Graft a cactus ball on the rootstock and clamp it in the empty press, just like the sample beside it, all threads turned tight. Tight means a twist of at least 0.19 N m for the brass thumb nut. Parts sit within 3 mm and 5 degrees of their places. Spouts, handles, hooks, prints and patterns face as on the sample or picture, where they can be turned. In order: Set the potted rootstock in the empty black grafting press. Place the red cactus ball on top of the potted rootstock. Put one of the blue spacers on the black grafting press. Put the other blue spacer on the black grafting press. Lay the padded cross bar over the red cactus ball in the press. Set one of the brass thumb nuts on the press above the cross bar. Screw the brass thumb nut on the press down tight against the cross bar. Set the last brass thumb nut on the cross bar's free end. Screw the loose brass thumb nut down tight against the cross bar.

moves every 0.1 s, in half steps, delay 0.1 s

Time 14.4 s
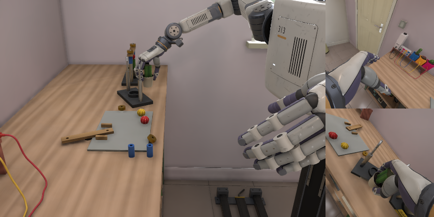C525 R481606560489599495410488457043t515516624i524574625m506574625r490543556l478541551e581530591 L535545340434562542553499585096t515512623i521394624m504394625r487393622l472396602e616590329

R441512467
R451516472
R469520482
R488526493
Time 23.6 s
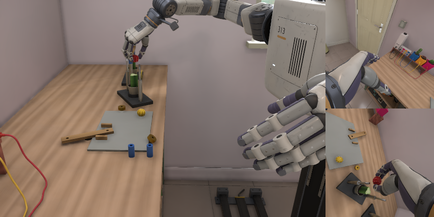C525 R471576541481593531417502445024t516525625i524564626m506564625r490542559l478540554e564536589 L534545340434562542553499585096t515512623i521394624m504394625r487393622l472396602e616590329

R482546569503512501500
R491546534503508501500
R497534509
hold
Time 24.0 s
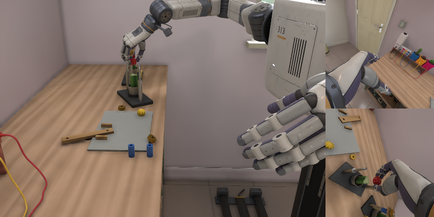C525 R468584552483593534413502451024t516525625i524564626m506564625r490542559l478540554e568535590 L534545340434562542553499585096t515512623i521394624m504394625r487393622l472396602e616590329

hold
hold
R500516500
R498534501
R498542501499500498500
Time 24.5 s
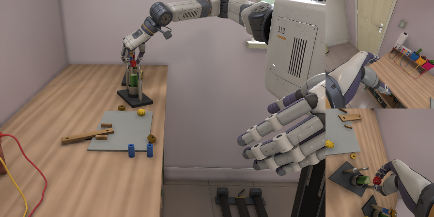C525 R468586552483593534413502451024t516525625i524564626m506564625r490542559l478540554e568535590 L534545340434562542553499585096t515512623i521394624m504394625r487393622l472396602e616590329

R500536500
R500528500
R502522499
R500514500
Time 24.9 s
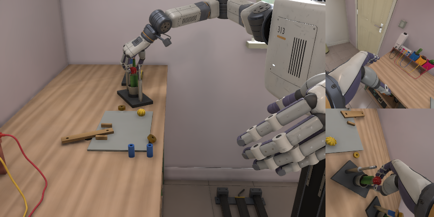C525 R468593553484593533413502451024t516525625i524564626m506564625r490542559l478540554e567535589 L534545340434562542553499585096t515512623i521394624m504394625r487393622l472396602e616590329

hold
hold
R500502500t500507499m500499500
hold
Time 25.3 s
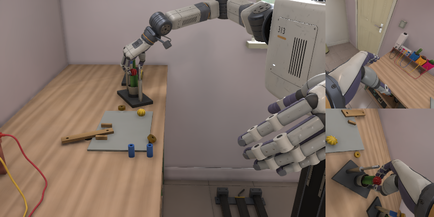C525 R468595552484593533413502451024t515525625i524563626m506564625r490542559l478540554e567535589 L534545340434562542553499585096t515512623i521394624m504394625r487393622l472396602e616590329

Rt500504499i500498499
Rt501500500i500501500m500499500
Rt501498500i500502500m500502500
Rt501496500i500504500m500504500
